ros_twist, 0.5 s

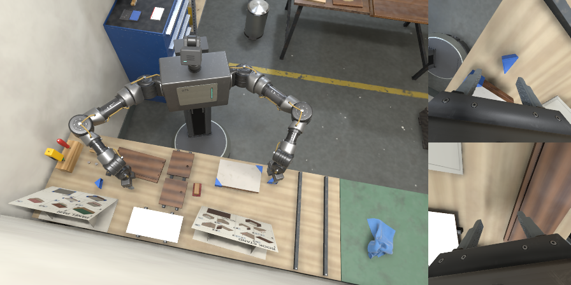R 472 -447 92, 0 0 -100, -100 -3 0, 76. L 565 370 102, 0 -1 -100, 99 12 0, 76. Base. Camera 913 -45 1518, -39 7 -92, 15 99 1

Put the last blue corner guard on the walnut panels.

right_twist: {linear: {x: -0.035, y: -0.213, z: -0.026}, angular: {x: 0.00, y: 0.00, z: -0.19}}
right_gripper: {position: 0.076}
left_twist: {linear: {x: 0.022, y: 0.019, z: -0.036}, angular: {x: 0.00, y: 0.01, z: 1.21}}
left_gripper: {position: 0.076}
cmd_vel: {linear: {x: 0.000, y: 0.000}, angular: {z: 0.000}}
